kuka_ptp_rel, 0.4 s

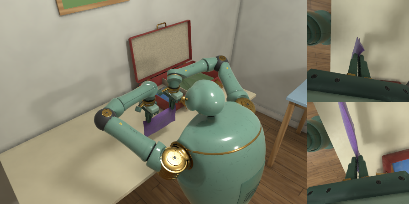R joints 127 34 -99 114 -107 103 -42, 447 -116 233, 10 -1 -100, 99 -2 10, 6. L joints 123 24 -96 108 138 -105 25, 450 60 233, 10 0 -99, 99 -2 10, 4. Torso joints 256. Base. Camera -329 657 1037, 63 -52 -57, -66 -75 -4

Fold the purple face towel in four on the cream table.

R: PTP_REL {A1 -2.40, A2 -2.25, A3 -2.53, A4 -8.98, A5 -1.69, A6 -2.20, A7 -5.87}
R: GRIP(6.9)
L: PTP_REL {A1 -4.10, A2 -2.06, A3 -0.18, A4 -9.38, A5 -3.40, A6 -0.96, A7 -6.49}
L: GRIP(0.0)
